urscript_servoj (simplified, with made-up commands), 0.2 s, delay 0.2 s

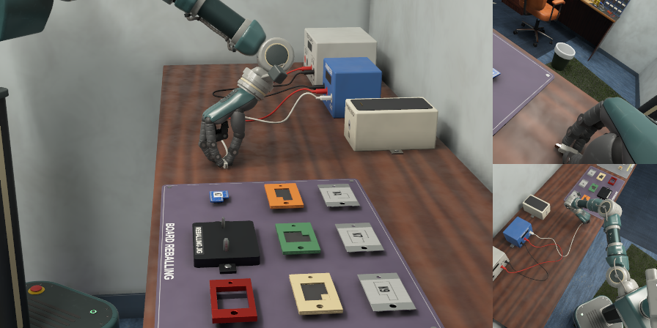R joints 60 116 -112 65 -71 90 -10, -74 -691 15, -14 -9 -99, -68 73 3, 3, tips 15 37 124, 24 55 125, 6 56 124, -10 40 60, -21 40 54. Torso joints 676. Base. Camera -1244 -1471 536, 79 49 -35, 53 -85 0
servoj([1.0550, 2.0297, -1.9493, 1.1322, -1.2409, 1.5776, -0.1797])
rq_move(247)
set_thumb([0.015, 0.037, 0.124])
set_index([0.024, 0.055, 0.125])
set_middle([0.006, 0.056, 0.124])
set_ring([-0.010, 0.040, 0.060])
set_little([-0.021, 0.040, 0.054])
set_torso([0.676])
set_base([0.000, 0.000, 0.0000])

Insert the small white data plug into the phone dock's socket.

servoj([1.0481, 2.1960, -1.8164, 1.3835, -1.3766, 1.4278, -0.1818])
rq_move(255)
set_thumb([0.017, 0.050, 0.120])
set_index([0.022, 0.047, 0.123])
set_middle([0.006, 0.050, 0.123])
set_ring([-0.010, 0.042, 0.056])
set_little([-0.022, 0.041, 0.051])
set_base([0.000, 0.000, 0.0005])
